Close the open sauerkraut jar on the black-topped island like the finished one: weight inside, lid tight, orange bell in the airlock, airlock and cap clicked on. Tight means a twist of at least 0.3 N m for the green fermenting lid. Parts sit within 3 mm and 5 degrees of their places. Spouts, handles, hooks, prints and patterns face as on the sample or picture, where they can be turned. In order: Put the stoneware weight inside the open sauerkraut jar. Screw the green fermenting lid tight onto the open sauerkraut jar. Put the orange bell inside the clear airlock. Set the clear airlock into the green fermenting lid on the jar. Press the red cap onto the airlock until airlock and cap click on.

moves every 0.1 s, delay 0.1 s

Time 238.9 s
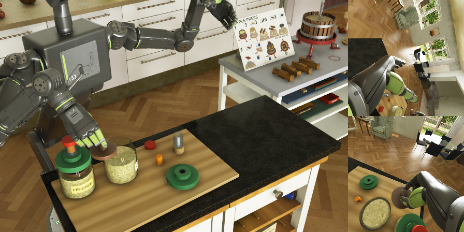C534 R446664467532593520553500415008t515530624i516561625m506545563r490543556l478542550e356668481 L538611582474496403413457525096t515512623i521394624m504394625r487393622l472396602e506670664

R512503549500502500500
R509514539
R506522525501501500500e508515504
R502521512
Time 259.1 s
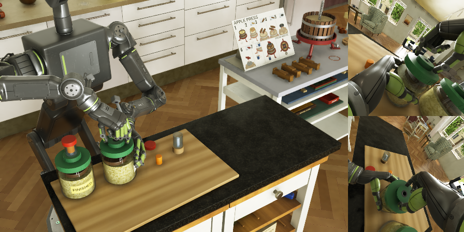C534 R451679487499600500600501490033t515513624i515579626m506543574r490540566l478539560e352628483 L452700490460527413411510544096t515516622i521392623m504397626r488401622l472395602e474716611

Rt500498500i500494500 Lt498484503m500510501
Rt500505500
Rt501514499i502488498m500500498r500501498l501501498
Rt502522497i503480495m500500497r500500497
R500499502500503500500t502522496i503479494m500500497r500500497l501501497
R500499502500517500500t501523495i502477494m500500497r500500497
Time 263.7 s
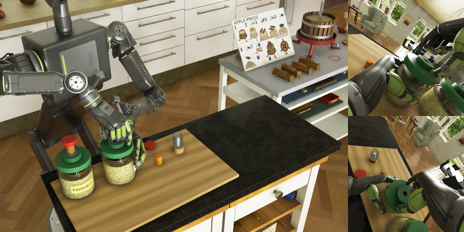C534 R451679487499600500596501471045t515506624i515588625m507543574r490540566l478539560e353625484 L452700490460528413411510544096t516515622i521392623m504397626r488401622l472395602e474715611

R500499501
R500499501500499500500
Rt500504500i500494500
hold
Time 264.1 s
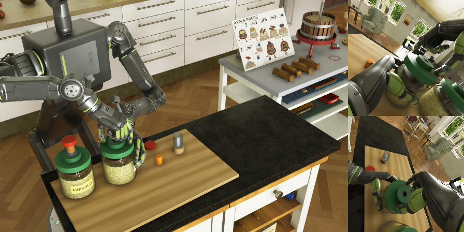C534 R452679487500600501600500490045t515506624i515587625m507543574r490540566l478539560e352628483 L452700490460527413411510544096t516515622i521392623m504397626r488401622l472395602e474715611

Rt500504500i500494500
Rt500504500i500494500
Ri500495500
Rt500504500i500495500
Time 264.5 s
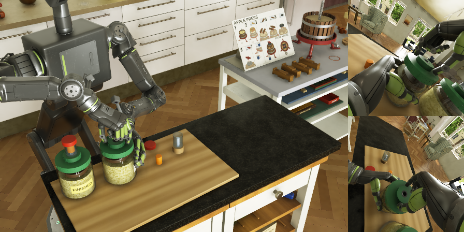C534 R452680487500600501600500490036t515510624i515580625m507543574r490540566l478539560e352628483 L452700490460528413411510544096t516515622i521392623m504397626r488401622l472395602e474715611

Rt500504500i500495500
Rt500499500i500500501
Rt501508499i501492499m500500499r500500499l501500499
Rt501516498i502484497m500500497r500500497l501500497
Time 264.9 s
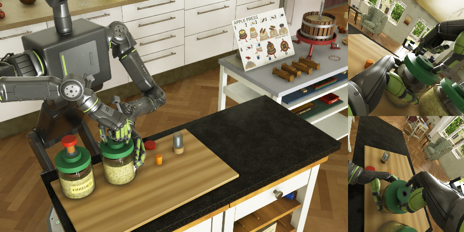C534 R452679487500600501600500490032t515513624i515577626m507543574r490540566l479539559e352628483 L452700490460528413411510544096t516515622i521392623m504397626r488401622l472395602e474715611

R500499502500504500500t502522496i503479495
R500499502500519501500m500500497r500500497l501500497
R499499502499533501500t502523496i502478495m500500497r500500497l501501497e509480507
R500499503499542500500m500500497e516483506
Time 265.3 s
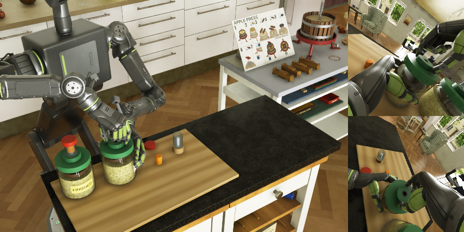C534 R451680487499600501594501465030t514514624i516575625m507543570r490540562l479539556e353624484 L452700490460528413411510544096t516515622i521392623m504398626r488401622l472395602e474715611

R500499503499547500500m500500497r500501497l500500498
R500499502500551500500m500500497r500501497l500500498
R500499501499554501500
R500499502499556501500t504522496m500500497r500501498l500501498
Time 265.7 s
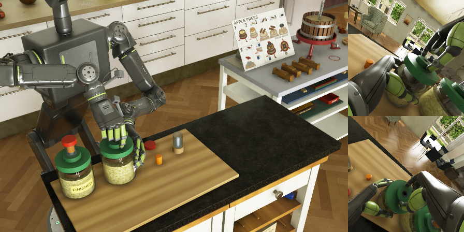C534 R451680487500600501546501411030t514515624i515575625m507543566r490541558l479540553e367617488 L452700490460527413411510544096t516516622i521392623m504398626r488401622l472395602e474716611

R500499503499556501500
R500499503499556501500e550491522
R500499502500557501500t503522496m500501498r500501499l500501499
R500499503500556501500e543504520
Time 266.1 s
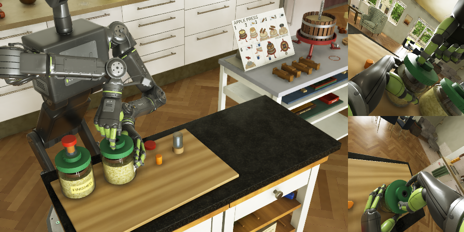C534 R451680487500600500475500403030t515515624i515576625m507544564r490542557l479541552e383614494 L452700490460528413411510544096t516516622i521392623m504398626r488401622l472395602e474716611

R501499503499556501500e539507519
R501498503499549500500
R501498503500529500500
hold
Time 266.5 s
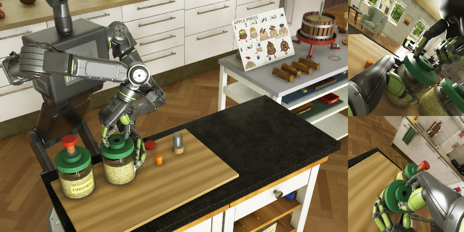C534 R451680487500600500416500445030t515515624i515576625m507545562r490542556l478541551e398616501 L452700490460527413411510544096t516516622i521392623m504398626r488401622l472395602e474715611

hold
hold
Rt501514498i502485497
Rt500503500i500496500
